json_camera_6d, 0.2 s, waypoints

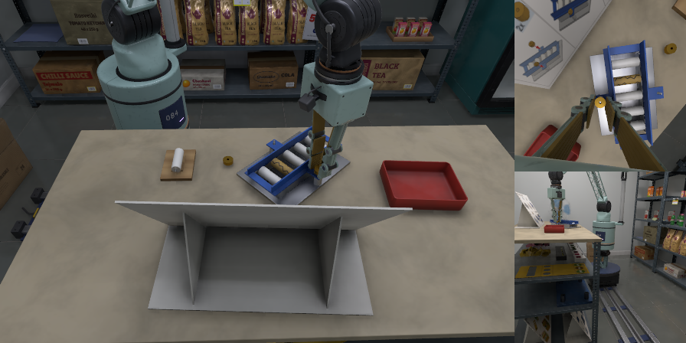R 151 -17 827, -1 71 71, -47 -63 62, 27. Base. Camera 1495, 1 -70 -71
{"arm": {"position": [0.151, -0.017, 0.827], "rotation": [-0.882, 0.328, -0.338, -0.471, -0.626, 0.621], "gripper": 0.027}, "base": [0.000, 0.000, 0.000]}

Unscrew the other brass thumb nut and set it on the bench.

{"arm": {"position": [0.151, -0.017, 0.828], "rotation": [-0.661, 0.527, -0.534, -0.750, -0.471, 0.464], "gripper": 0.021}, "base": [0.000, 0.000, 0.000]}
